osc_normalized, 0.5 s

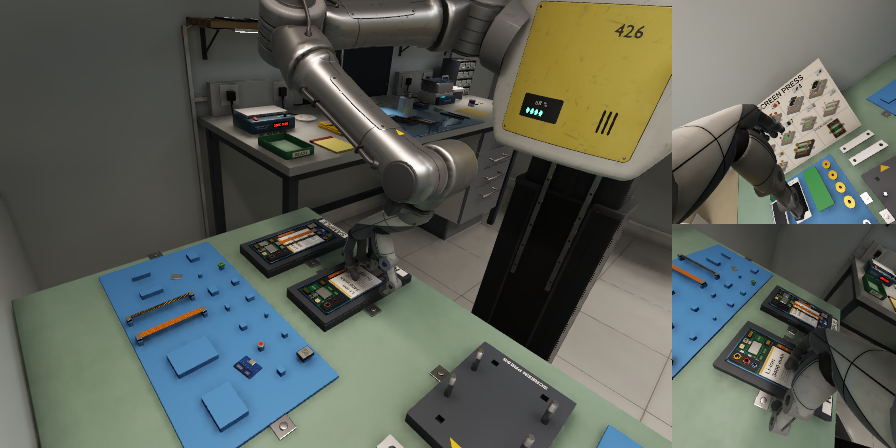R 462 -100 831, 17 22 -96, -4 -97 -23, 33, tips 13 15 126, 17 81 124, 7 47 80, -11 43 71. L 588 307 1111, 0 0 -100, -100 0 0, 104, tips 9 10 133, 25 -112 135, 7 -113 135, -11 -113 131. Base. Camera 849 219 1229, -60 -63 -50, -75 65 7

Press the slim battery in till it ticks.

[0.002, 0.018, 0.098, 0.000, 0.000, 0.000, 0.20, 0.000, 0.000, 0.000, -0.004, 0.043, 0.008, 0.000, 0.000, 0.000, 0.000, 0.000, 0.000, 0.002, 0.001, -0.001, 0.000, 0.000, 0.000, -1.00, 0.000, 0.000, 0.000, 0.000, 0.000, 0.000, 0.000, 0.000, 0.000, 0.000, 0.000, 0.000, 0.000, 0.000, 0.000]
